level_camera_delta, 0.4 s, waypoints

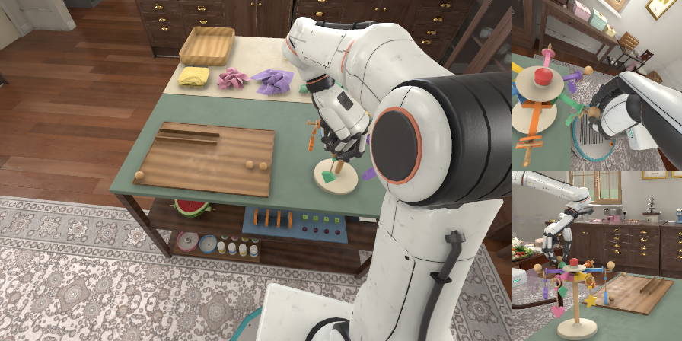R 223 516 479, -1 100 0, 79 1 -61, 19, tips 22 47 175, 34 89 178, 8 87 177, -14 61 79, -31 59 72. Base. Camera 1587, 0 79 62, 100 0 0

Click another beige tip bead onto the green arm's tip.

R499502500500500500485t502518494i497487496m501492497r500500500l501499500 B500500500
